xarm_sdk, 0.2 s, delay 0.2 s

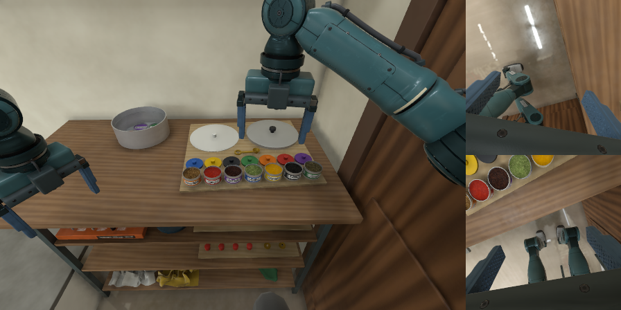R 480 -10 253, 0 0 -100, 0 -100 0, 110. L 315 383 148, 0 1 -100, 93 -37 0, 110. Base. Head 9 39. Camera 113 12 486, 77 12 -62, 16 -99 0
right.set_servo_cartesian([479.6, -9.7, 253.2, -179.9, 0.0, 0.0])
right.set_gripper_position(850)
left.set_servo_cartesian([315.4, 382.8, 147.9, -179.7, -0.4, 68.3])
left.set_gripper_position(850)
base.move(0.0, 0.0, 0.0)
head.move(9.0, 38.7)

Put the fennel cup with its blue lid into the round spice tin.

right.set_servo_cartesian([480.5, -8.6, 252.6, -180.0, 0.0, 0.0])
left.set_servo_cartesian([316.1, 383.7, 147.0, -179.7, -0.3, 68.3])
base.move(21.0, 45.3, -3.5)
